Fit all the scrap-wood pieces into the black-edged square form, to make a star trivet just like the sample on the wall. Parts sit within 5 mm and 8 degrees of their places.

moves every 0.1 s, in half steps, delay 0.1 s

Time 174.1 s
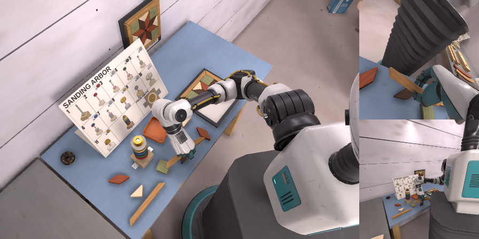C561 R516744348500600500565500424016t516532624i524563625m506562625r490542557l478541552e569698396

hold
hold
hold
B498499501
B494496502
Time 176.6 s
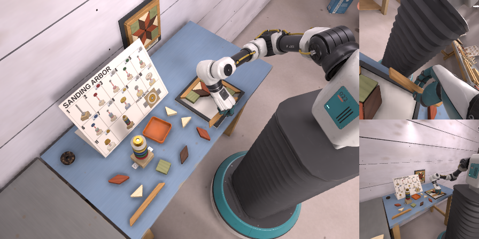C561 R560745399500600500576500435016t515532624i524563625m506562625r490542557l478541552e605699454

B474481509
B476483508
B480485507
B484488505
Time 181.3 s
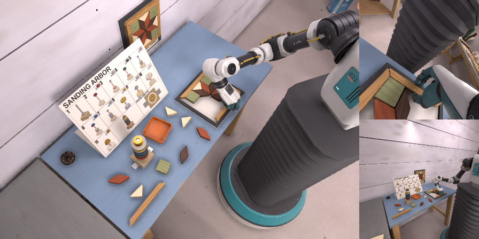C561 R567753410500600502580501440025t515527625i524567625m506567625r490542564l479540559e614709456

R471460467500516500500r500499501
R451476446500526500500
R436490430500534500500
R429496422500538500500
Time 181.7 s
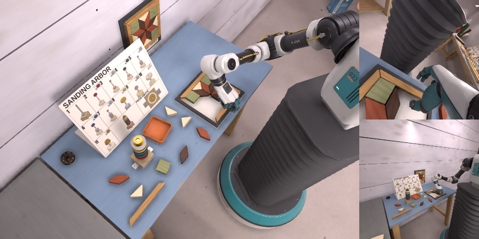C561 R559747403500600501572501430061t515509625i524585625m506584625r490540566l478539560e608713447

R428498420500538500500
R428498420499538503500
R429498422499538503500
R429498422501540502500
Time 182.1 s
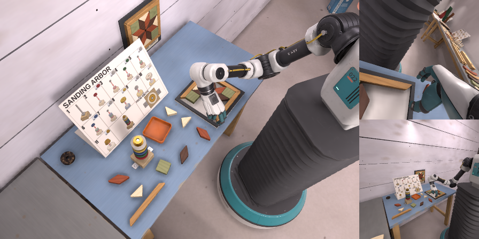C561 R544747387501600501551500414062t515508625i524585625m506585625r490540566l478539560e600718427

R429498422501540502500
R428496420501540502500
R429496422501538502500
R428496420499538503500
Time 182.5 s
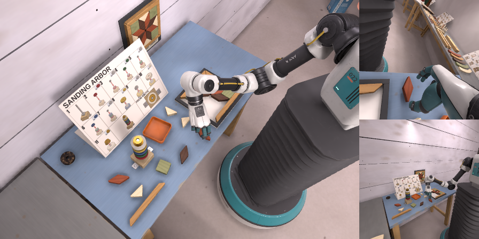C561 R530747372502600501526500403062t515508625i524585625m506585625r490540566l478539560e593716409

R429498422499538504500
R429498422501540504500
R429498422501540504500
R427498423501540502500
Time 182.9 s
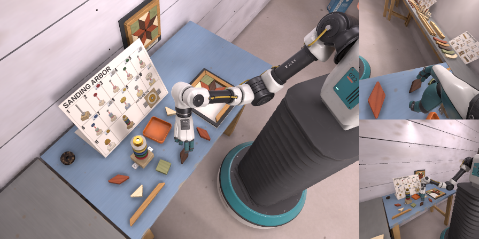C561 R515747356501600500499501400062t515508625i524585625m506585625r490540566l478539560e586711394

R429500424499538504500
R433502429499538504500
R444508438501532504500
R458512455501524502500
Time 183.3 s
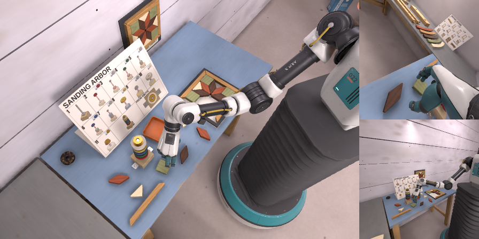C561 R501748341501600500473500404062t515508625i524585625m506585625r490540566l478539560e580702383

R474514471499516503500
R485512486499510504500
R493508492
R499504496501502502500
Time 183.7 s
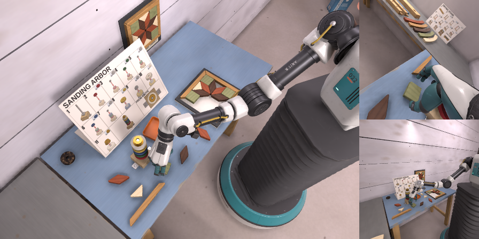C561 R495751336500600500464500407062t515508625i524585625m506585625r490540566l478539560e577699380

hold
R502498499
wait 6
R504496501
R505496503
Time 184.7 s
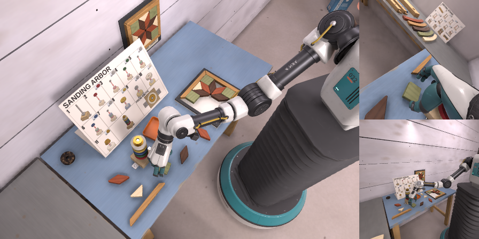C561 R495752336500600500464500407062t515508625i524585625m506585625r490540566l478539560e577699380

hold
hold
hold
R503508497
R505518496t500504500i500496500m500496500
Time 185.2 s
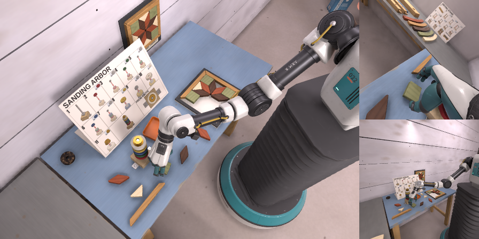C561 R495752336500600500463500407062t515508625i524585625m506585625r490540566l478539560e578699380

R505526496t501505500i500498500m500498500l501500499
R504526499t500504500i500496500m500496500l501500500
R502520499t500504500i500495500m500495500
R502512499t500504500i500495500
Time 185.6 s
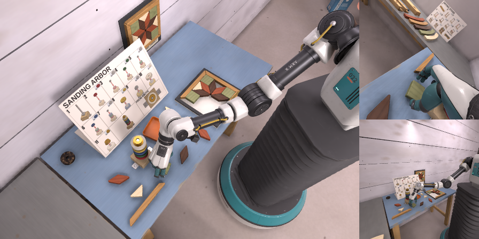C561 R496757336500600500464500407054t515513625i524581625m506581625r490540566l479539559e577699380

R502504499t500499500i499500500m501500500
Rt500504500i499498500m500498500r500500499l500500499
Rt500506499i500497499m500497499r500500497l500500498
Rl501500497
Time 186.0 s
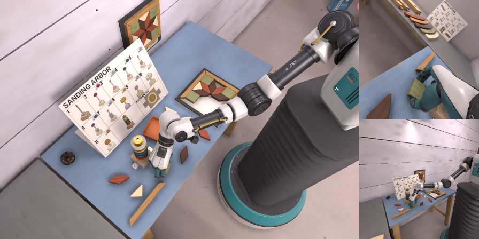C561 R495759336500600500464500407048t515515625i523578625m506578625r490540565l479539559e577699380

Rt500505499i500497500m500496499r500500497
Rr500500497l501500497
Rm500497500
Rr500501498l500501498
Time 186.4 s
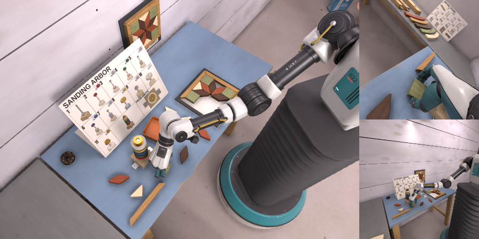C561 R495759336500600500463500407046t515516624i524577625m506577625r490540561l479539555e577699380

hold
hold
R504488499
R504478499
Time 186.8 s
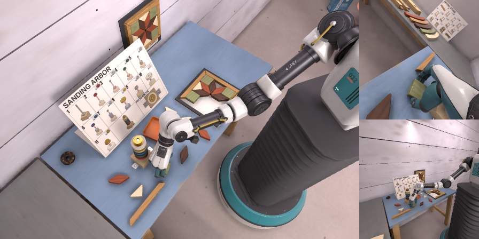C561 R495758336500600500463500407046t515516624i524577625m506577625r490541560l479540554e577699380

R504468499
R504460501
R511452509
R519452519500502500500
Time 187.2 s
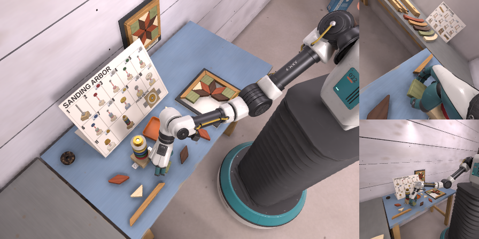C561 R496751336500600500463500407046t515516624i524577625m506577625r490541560l479540554e579701380

R529460533500504500500
R539468544500506500500
R547482554502506499500
R551490561501508497500
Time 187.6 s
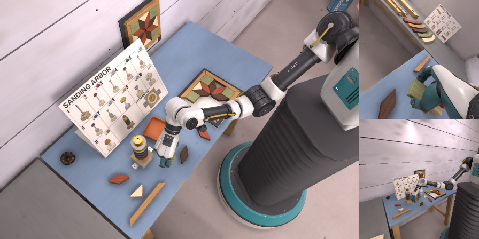C561 R503745345499600500460500408046t515516624i524577625m506577625r490541560l479540554e586709385

R558496568499508498500
R563498570500508500500
R568498579500510500500
R570498580499510498500
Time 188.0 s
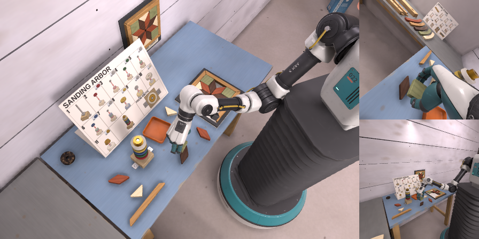C561 R515745359499600500454500411046t515516624i524577625m506577625r490541560l479540554e598718397

R574498585501510497500
R574498587502510499500t501505500r500501499l500501499
R574498587500510500500
R575498589500510500500
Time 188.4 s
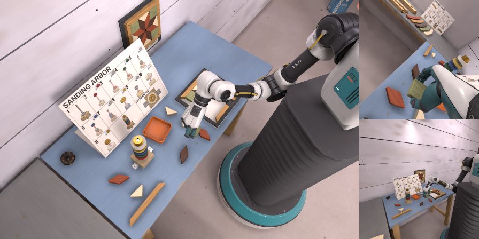C561 R529745377499600500448500415046t515516624i524577625m506577625r490542559l479541553e612723417

R572498586499510498500
R568498581499510498500
R563502572499510498500
R556506562502508499500
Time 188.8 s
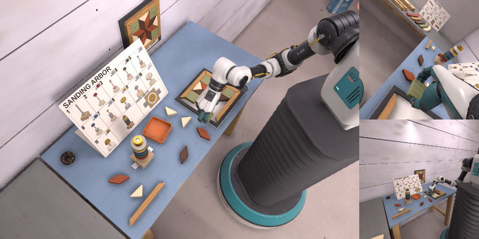C561 R543745393500600500442500419046t515516624i524577625m506577625r490542559l479541553e625716448

R543510547502506499500
R533512536
R522514522499502498500
R513512513
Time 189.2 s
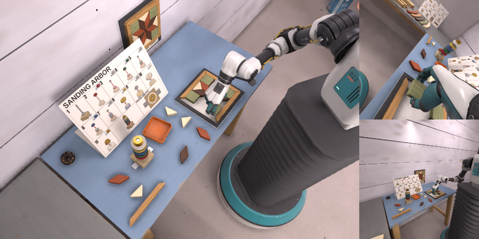C561 R551748402500600500440500420046t515516624i524577625m506577625r490542559l479541553e630704465

R506508504500502500500
hold
R499500498
hold
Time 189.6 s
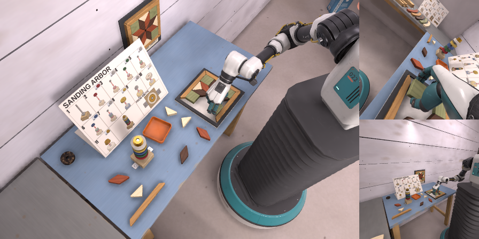C561 R552749403500600500439500421046t515516624i524577625m506577625r490542559l479541553e631703466

hold
R499498498
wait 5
R498500494
R496500495
hold
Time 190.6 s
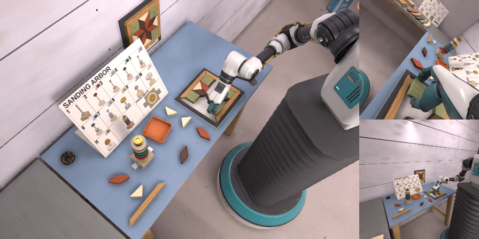C561 R551749402500600500439500421046t515516624i524577625m506577625r490542559l479541553e632704465

hold
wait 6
R499502498500498500500
R497506499
R497510499
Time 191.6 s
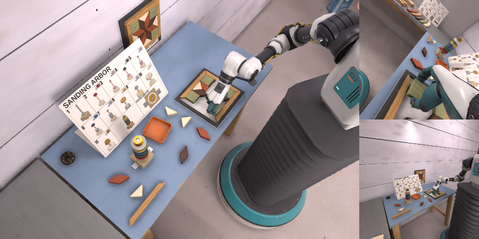C561 R551750403500600500440500420046t515516624i524577625m506577625r490542559l479541553e631704465

R499510498
R499510498
R499510498
R499514498
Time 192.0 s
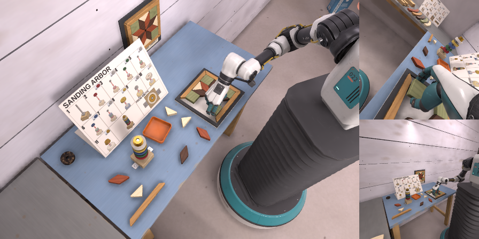C561 R551752403500600500440500420046t515516624i524577625m506577625r490542559l479541553e632706463

R501518497
R501516497
R499512498t499504500
R499506498t500501500i500499500m500499500
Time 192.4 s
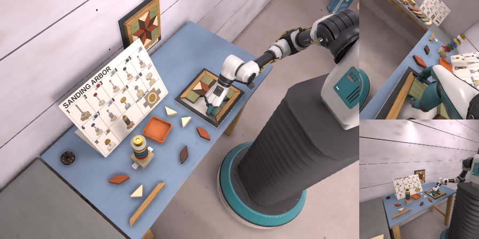C561 R551756403500600500440500420046t515516624i524577625m506577625r490542559l479541553e634708461

Rt500499500i500501500m500501500
Rt500497500i500504500m500504500
Rt500497500i500504500m500504500
Rm500503500
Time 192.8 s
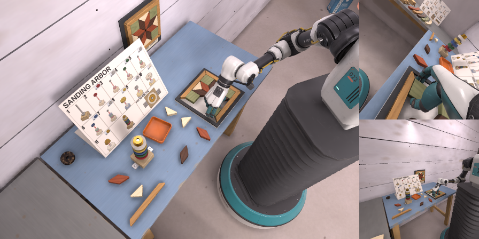C561 R551757403500600500440500420051t515513625i524579625m506580625r490542559l479541553e634708460

Rr500500502l500499502
Rr500500503l500499504
Rr499501504
Rr500500502l500500503
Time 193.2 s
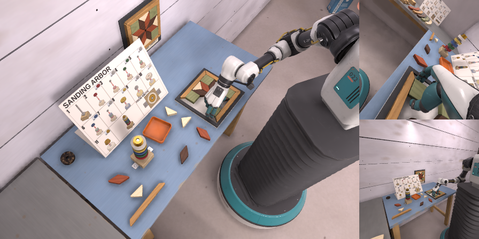C561 R551757403500600500440500420054t515512625i524581625m506581625r490542562l478540557e634708460

Rr500500502
Rl500500502
Rr500499502
hold
R499492496l501499501
R499482496r500499501
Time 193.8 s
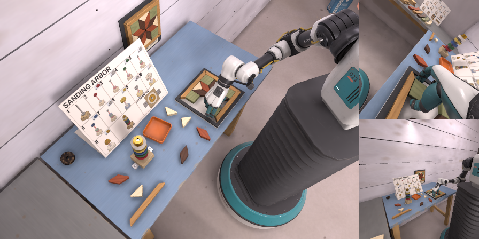C561 R551756403500600500440500420054t515512625i524581625m506581625r490541565l478539559e634708460

R499468498500498500500t500512500i500489500m500489500
R500458500t500504500i500498500m500498500l500500499
R497458503500492500500t500503500i500497500m500497500l500500499
R494468508500484500500t500504500i500495500m500495500
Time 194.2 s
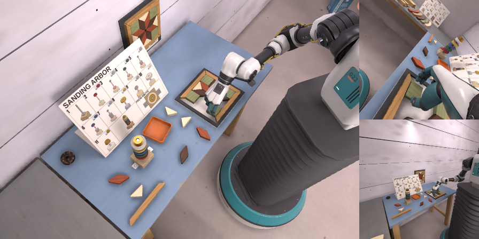C561 R551749403500600500442500419044t515517625i524577626m506577626r490540566l479539559e630702468

R490480514500476500500t500504500i500495500m500495500
R490490516500476500500t500505500i500496500m500495500
R492496513500478500500t500504499i500498499m500498499
R494498508500484500500t500506499i500496499m500496499r500500497l500501498
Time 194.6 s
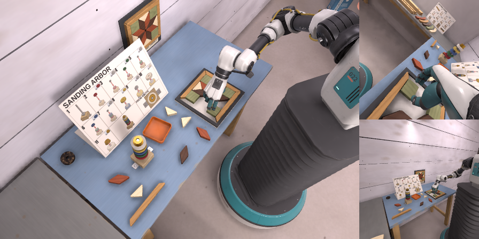C561 R549747407500600500455500411032t515523624i524570625m506570625r490540566l479539559e621689477

R495498504500490500500t500501500i500499500m500499500r500500501l500500501
Rm500501500r500500501
R499498498500498500500
Rt500499500i500501500m500501500
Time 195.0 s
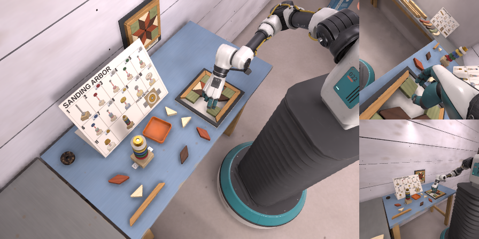C561 R548747407500600500459500409030t515524624i524569625m506570625r490540566l478539560e619687478

hold
B500500501
B503500507
B507501517
B512503530
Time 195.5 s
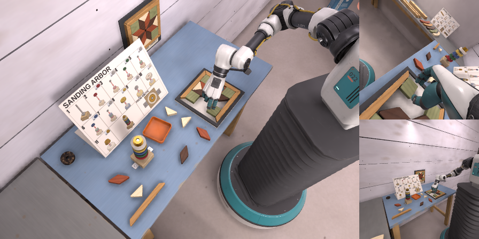C561 R548747406499600500461500408031t515524624i524570625m506570625r490540566l478539560e615687477

B517504542
B521504553
B524505562
B527506568
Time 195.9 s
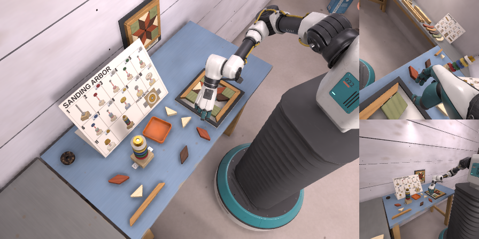C561 R536747386500600500474500403032t515524624i524570625m506570625r490540566l478539560e591687464

B529507572
B530507577
B529507575
B529507574
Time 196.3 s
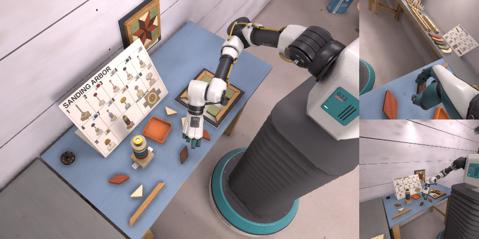C561 R525747353500600500496500400032t515524624i524570625m506570625r490540566l478539560e561687441

B527506569
B525505562
B522505555
B518504545
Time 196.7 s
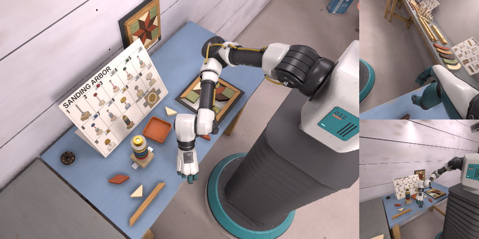C561 R520747321500600500516500401032t515524624i524570625m506570625r490540566l478539560e539687416

B513503532
B507501519
hold
hold
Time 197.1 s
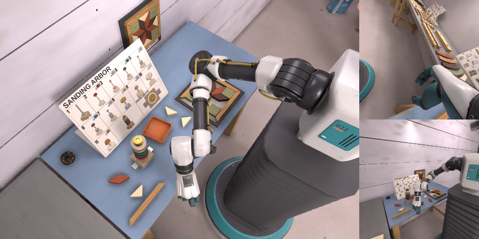C561 R521747307500600500525500403032t515524624i524570625m506570625r490540566l478539560e533687407

hold
hold
hold
hold
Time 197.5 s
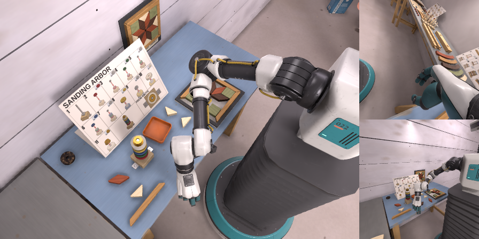C561 R521747308500600500524500403032t515524624i524570625m506570625r490540566l478539560e533687407

R498498494500498500500
R493498492500494500500
R485498486500490500500
R477498482500488500500
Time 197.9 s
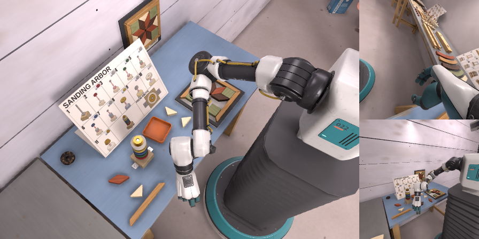C561 R520747307500600500527500404032t515524624i524570625m506570625r490540566l478539560e533689405

R470498478500482500500
R463498476500478500500
R457498476500476500500
R450496476501474502500
